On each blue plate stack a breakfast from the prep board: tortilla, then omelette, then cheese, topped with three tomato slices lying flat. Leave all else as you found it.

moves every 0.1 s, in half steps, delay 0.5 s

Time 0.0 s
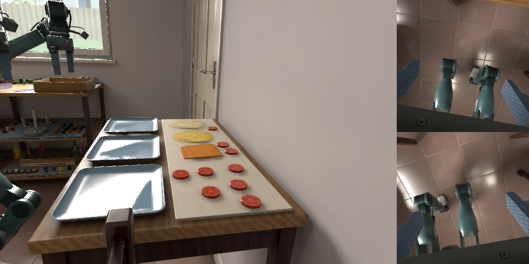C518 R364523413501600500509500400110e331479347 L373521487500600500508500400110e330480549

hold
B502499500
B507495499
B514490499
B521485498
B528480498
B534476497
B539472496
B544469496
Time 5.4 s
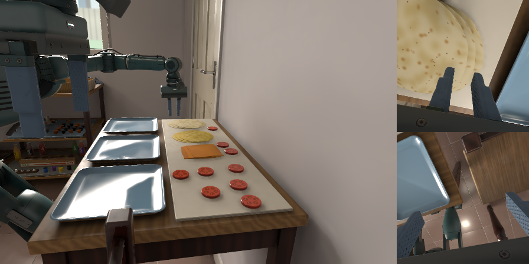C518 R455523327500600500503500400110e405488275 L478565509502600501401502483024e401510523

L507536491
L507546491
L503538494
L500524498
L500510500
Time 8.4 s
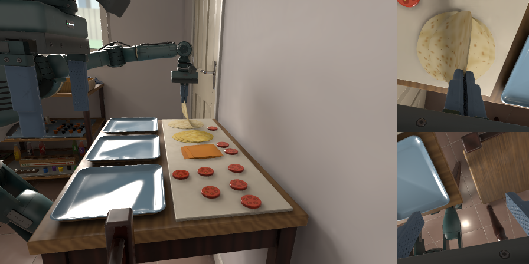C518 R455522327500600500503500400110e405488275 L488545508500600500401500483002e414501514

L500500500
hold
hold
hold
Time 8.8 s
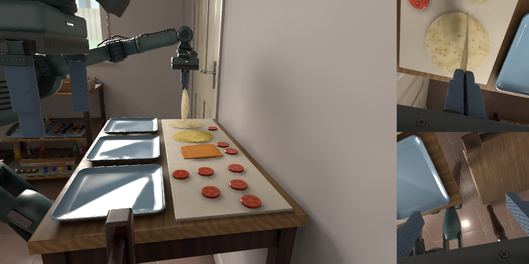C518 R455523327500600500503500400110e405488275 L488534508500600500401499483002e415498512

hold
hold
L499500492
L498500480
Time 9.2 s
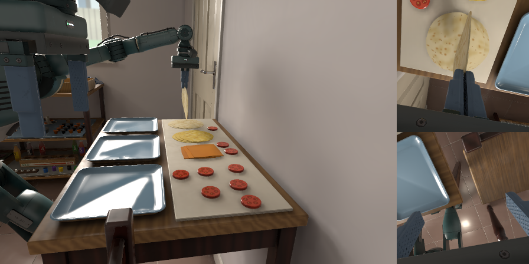C518 R455523327500600500503500400110e405488275 L488534508499600500401499483002e415498512

L498500460
L496500439
L495502417
L494502401e511490487
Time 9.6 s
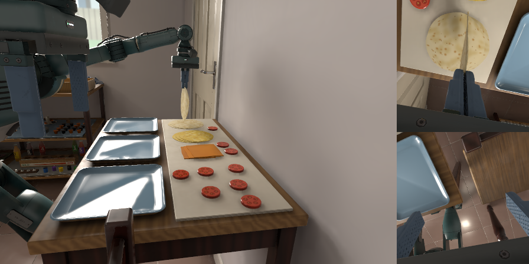C518 R455523327500600500503500400110e405488275 L488534508499600500402499483002e415498512

L494500391e516488482
L494498389e525488474
L494500387e529490469
L494500387e532488463
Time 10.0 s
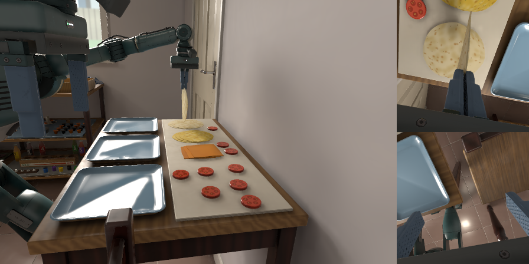C518 R455523327500600500503500400110e405488275 L487534498500600500402500483002e415498512

L494500387e533488459
L494500387e535488453
L492502387e538490448
L492502387e536490444
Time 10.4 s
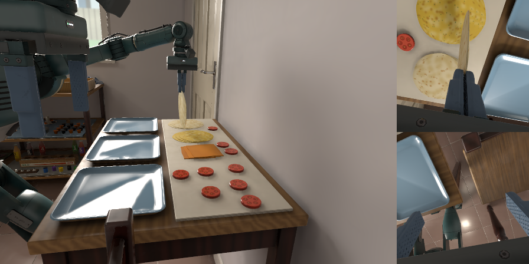C518 R455522327500600500503500400110e405488275 L486534475499600500402499483002e420495507

L494500387e537488436
L494500387e536488429
L494500387500500500500e532490423
L494500387e529492419
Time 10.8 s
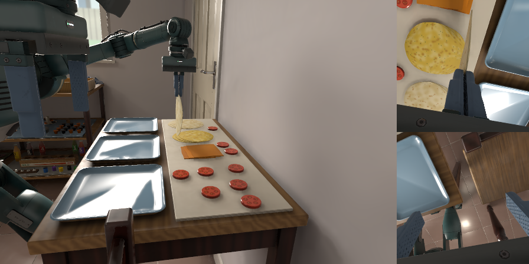C518 R455522327500600500503500400110e405488275 L484535451499600500402499483002e427493497

L494500387e525494416
L494500387e522496410
L494502387e516498405
L494500387e511500401
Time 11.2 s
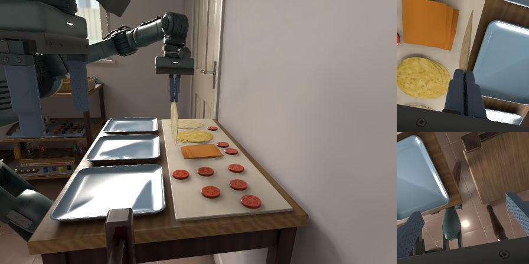C518 R455523327500600500503500400110e405489275 L482535426499600500402499483002e435490482

L493502393e504502402
L491504400
L484512420
L474522443
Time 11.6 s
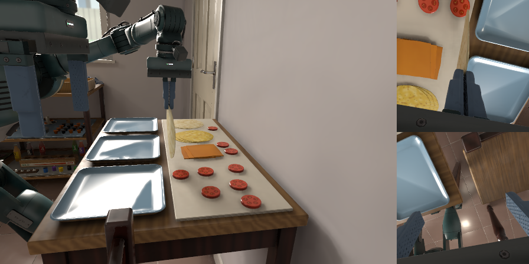C518 R455523327500600500503500400110e405489275 L480535399499600500401499483002e439489462

L461536468
L448546482
L439548489e506506523
L437550489e504504517
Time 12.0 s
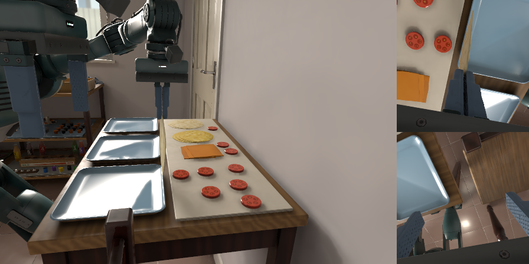C518 R455523327500600500503500400110e405489275 L478536380499600500401499483002e440491443

L437554489
L441558490
L445560490
L447562490
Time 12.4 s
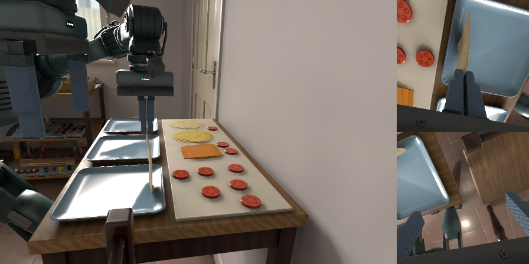C518 R455522327500600500503500400110e405489275 L467545373500600500401500483002e441493444

L449562491
L453556491e503516492
L454550493e501510488
L458542494
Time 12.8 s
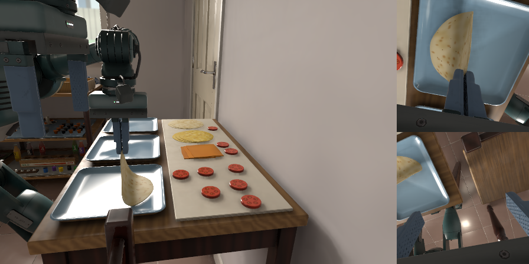C518 R455523327500600500503500400110e405488275 L456556371499600500401499483002e442496446

L470530495
L484520496500500500515
hold
L498502500
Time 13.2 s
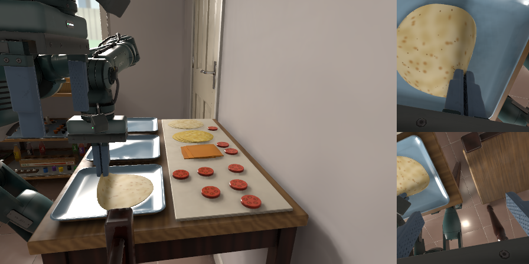C518 R455523327500600500503500400110e405488275 L445569369499600500401499483002e443500444

L500498500
hold
hold
hold
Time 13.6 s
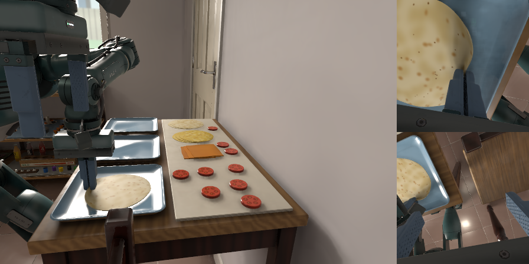C518 R455523327500600500503500400110e405488275 L440574368499600500401499483009e443502443

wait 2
L500484502
L501468508500500500507
L507464531
L514470558
L523482585e497482582
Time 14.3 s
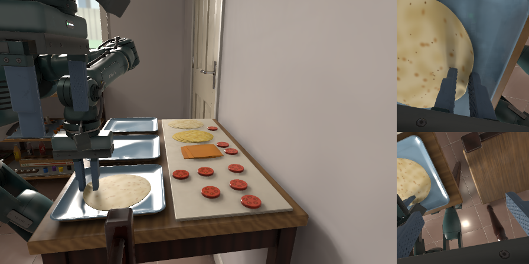C518 R455523327500600500503500400110e405488275 L440574368499600500401499483017e443502443

L526492599
L527498607
L527498609
L527500607502500498500e473496600
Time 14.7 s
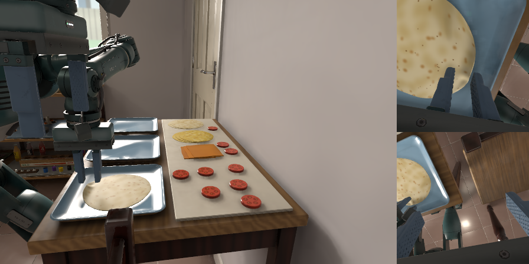C518 R455523327500600500503500400110e405488275 L441568375499600500402499483024e443498450

L527500607
L527498607
L527498607
L527498607e450506587
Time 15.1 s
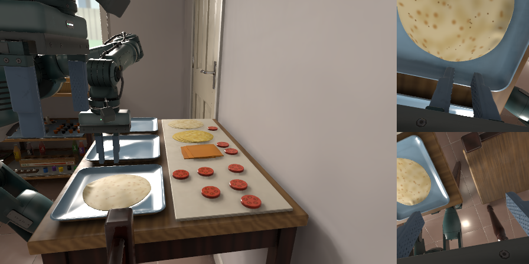C518 R455523327500600500503500400110e405489275 L447567394499600499402499483024e440497472

L527498607e447506579
L527498607e446510571
L529500608e447514563
L529498608e443514560
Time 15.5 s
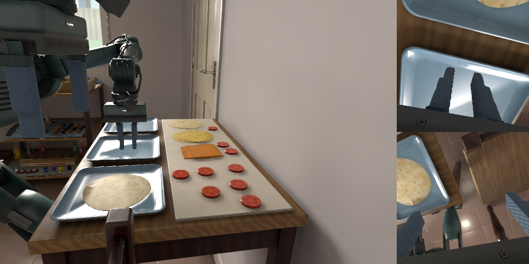C518 R455523327500600500503500400110e405489275 L454566420500600500401500483024e432498492

L529498608500500498500e444512552
L527498607
L527498607
L527500607
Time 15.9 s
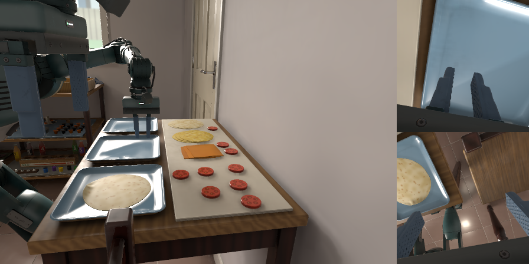C518 R455523327500600500503500400110e405489275 L459566440500600500401500483024e421501508

L527500607
L529498608e472506517
L529498608e479502512
L527498605e481504510
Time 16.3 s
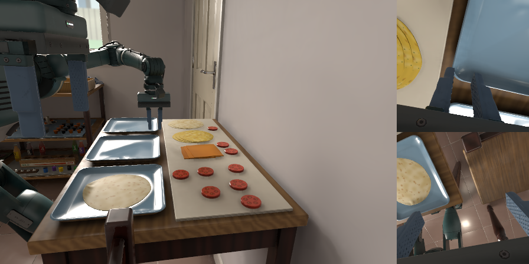C518 R455523327500600500503500400110e405489275 L466565466501600500401501483024e410504518

L524498599
L520498575
L513500548
L506500523502500498500
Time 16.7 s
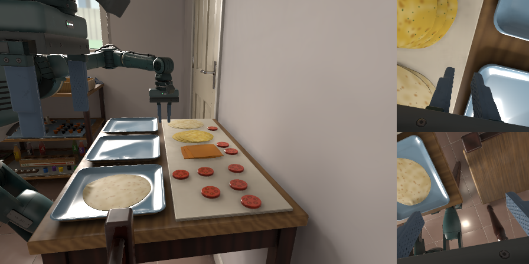C518 R455523327500600500503500400110e405489275 L472565489501600500401501483024e403506522

hold
hold
hold
L500510498
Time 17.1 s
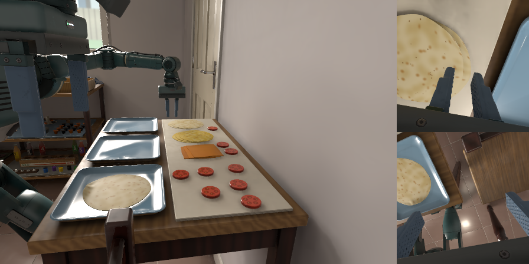C518 R455523327500600500503500400110e405489275 L476564505501600500401501483024e402507523

L500524498
L500540498
L498548498
L498540498
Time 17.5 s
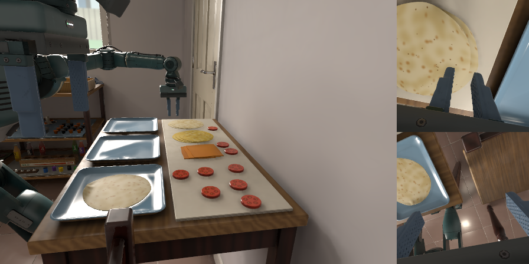C518 R455523327500600500503500400110e405489275 L477564506502600501401502483024e401507523

L500524500
L500510500
hold
hold
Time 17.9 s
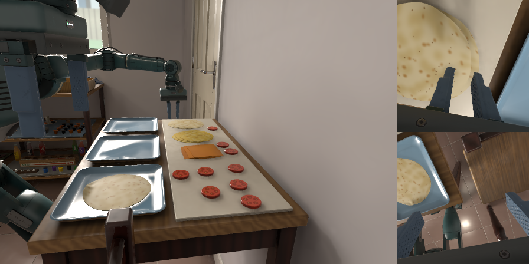C518 R455523327500600500503500400110e405489275 L477572506502600501401502483024e402509523

L504506500498500500490
L508504501498500500490
L510504501500500502490
L508506503500500502493
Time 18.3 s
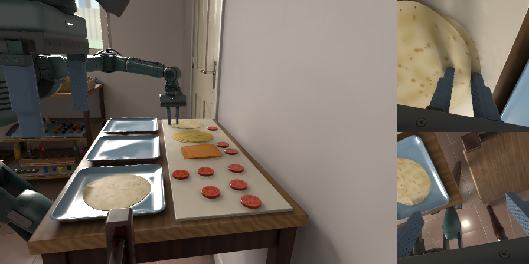C518 R455523327500600500503500400110e405489275 L477574506502600501402502483024e402510523

L506506503500500500495
hold
L502504500
L502502500
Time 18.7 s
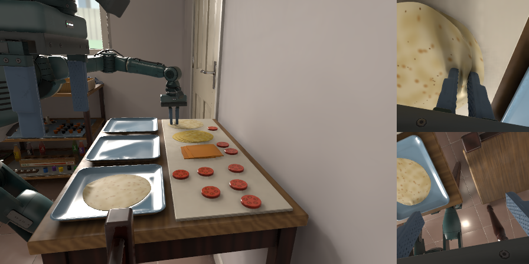C518 R455523327500600500503500400110e405489275 L478574506503600500402503483011e403510522

L504494500
L506480503e504486496
L514456503500500502500
L520434502
L526422503500500502500
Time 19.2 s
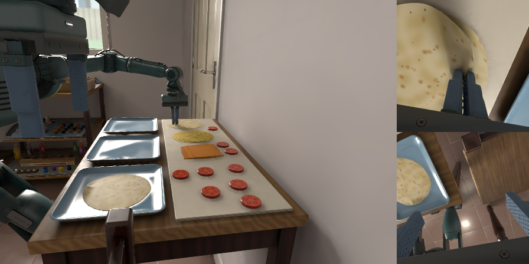C518 R455523327500600500503500400110e405489275 L479574506503600500402503483004e404510522

L526416505500502504500
L520414504
L512412501e516464482
L506416501e508466485
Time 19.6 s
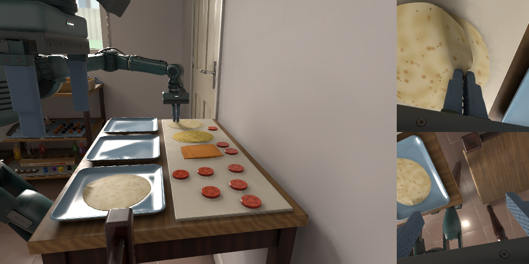C518 R455522327500600500503500400110e405489275 L481568507502600500402502483003e406507520

L502424500e508468485
L500446500
L500466500
L500484500
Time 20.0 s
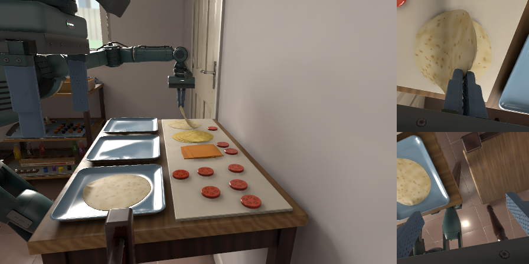C518 R455523327500600500503500400110e405488275 L486548507500600500401500483003e411501516

hold
hold
hold
hold
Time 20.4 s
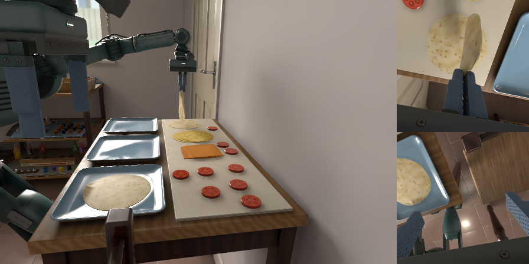C518 R455523327500600500503500400110e405489275 L486536507500600500401500483003e412496514

hold
hold
hold
hold
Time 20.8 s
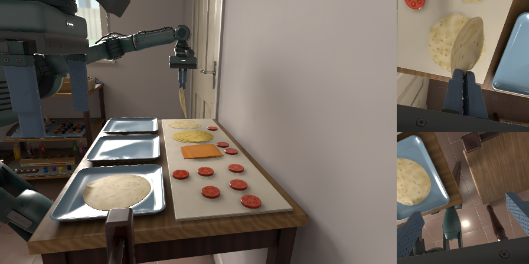C518 R455523327500600500503500400110e405489275 L486534507500600500401500483003e412495514

L497500492
L494500481
L490500463
L486500444
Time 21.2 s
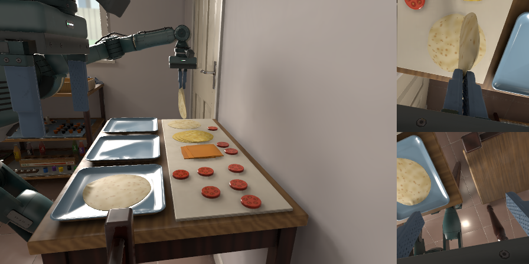C518 R455523327500600500503500400110e405489275 L486534507500600500401500483003e412495514

L480500421
L478500407e498490498
L475500397e505486492
L473502393e511488487
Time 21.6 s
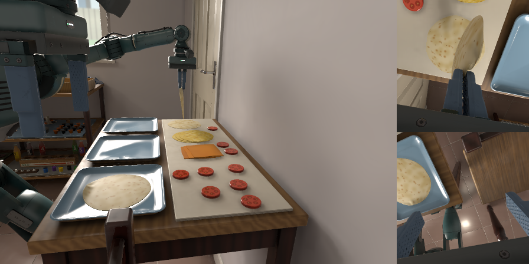C518 R455523327500600500503500400110e405489275 L485535504500600500401500483003e411496514

L471502390e516490484
L471500390e520486478
L473500391e525482471
L473500393e530482465
